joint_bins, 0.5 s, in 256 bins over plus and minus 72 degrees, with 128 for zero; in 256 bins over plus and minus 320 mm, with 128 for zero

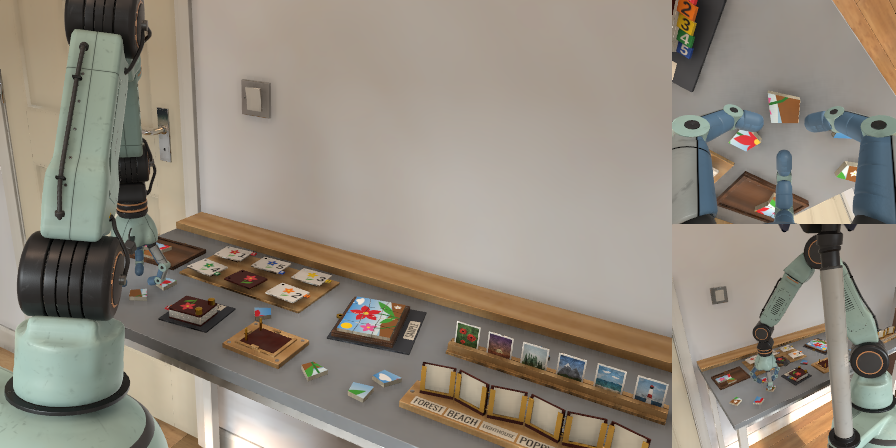R joints -35 14 127 -12 31 -55, 285 216 828, 0 0 -100, -17 99 0, 47, tips 0 -32 133, 27 16 133, -27 16 133. Torso joints 182. Base. Camera -587 -695 1427, 83 43 -36, 47 -88 3

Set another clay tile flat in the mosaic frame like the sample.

128 132 129 127 124 129 84 128 128 128 128 128 128 128 128 128 128 128 128 128
